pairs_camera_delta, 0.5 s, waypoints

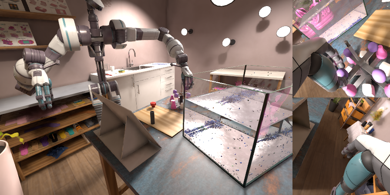R -508 19 692, 7 94 34, 47 27 -84, 119, tips 21 -14 152, 30 130 154, 6 130 155. L 341 -90 1121, 7 94 34, -31 -30 90, 23, tips 22 -36 153, 30 -81 154, 5 -79 154. Camera 470, -7 -94 -34

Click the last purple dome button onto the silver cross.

R: position x=+0 y=+0 z=+0 thumb thumb_x=+0 thumb_y=+0 thumb_z=+0 index index_x=+0 index_y=+0 index_z=+0 | L: position x=+0 y=+13 z=+8 rotation rx=+0.1 ry=+0.2 rz=+0.2 grip=-15 thumb thumb_x=+1 thumb_y=-12 thumb_z=-3 index index_x=-1 index_y=+6 index_z=-2 middle middle_x=+0 middle_y=+5 middle_z=-2
